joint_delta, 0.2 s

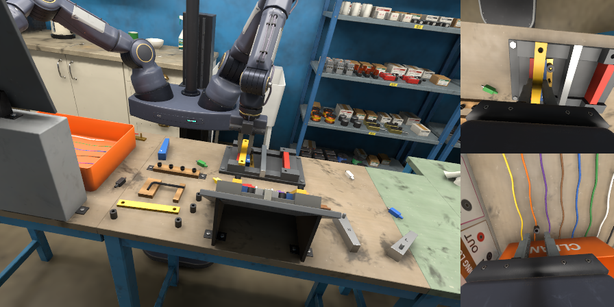R joints 35 47 22 64 -37 68 -97, 550 -454 60, 0 0 -100, -100 1 0, 28. L joints 11 23 -1 117 -30 40 11, 390 290 54, 0 -1 -100, 1 100 -1, 20. Torso joints 581. Base. Camera 1128 301 487, -85 -6 -52, -13 99 10

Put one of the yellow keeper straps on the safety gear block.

R500512496503496485504500 L501501500499500500499515 B500500500
